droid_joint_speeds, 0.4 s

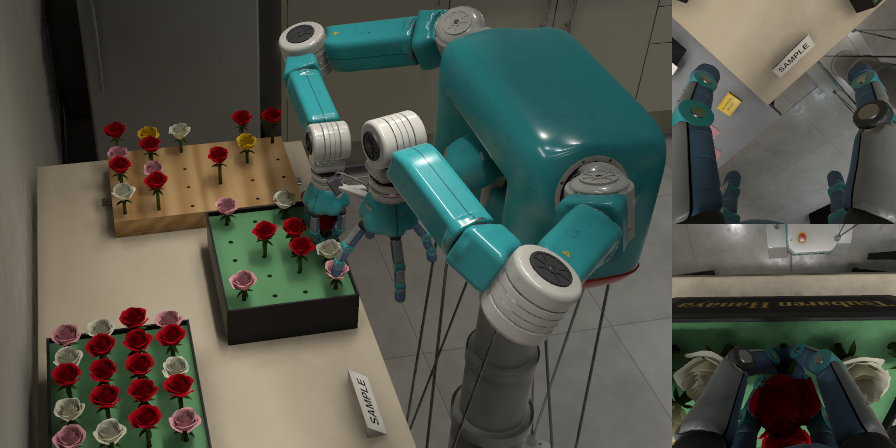R joints 64 46 -74 123 72 -87 47, 335 -145 64, 1 1 -100, 74 67 1, 1, tips 0 -7 122, 6 0 122, 0 8 122, -8 0 122. L joints 86 68 -55 123 -69 101 -13, 349 228 305, 0 0 -100, 0 -100 0, 126, tips 0 73 123, 73 0 123, 0 -73 123, -73 0 123. Torso joints 511. Base. Camera 752 1315 1259, -23 -76 -61, -96 26 3

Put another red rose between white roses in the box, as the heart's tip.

[-0.01, -0.01, -0.01, -0.01, -0.02, 0.01, 0.00, 1.00, 0.003, -0.017, 0.012, 0.031, 0.000, 0.021, 0.003, 0.032, 0.022, -0.030, 0.000, 0.022, 0.00, 0.00, 0.00, 0.00, 0.00, 0.00, 0.00, 0.00, 0.000, 0.000, 0.000, 0.000, 0.000, 0.000, 0.000, 0.000, 0.000, 0.000, 0.000, 0.000, 0.000, 0.000, 0.000, 0.000]
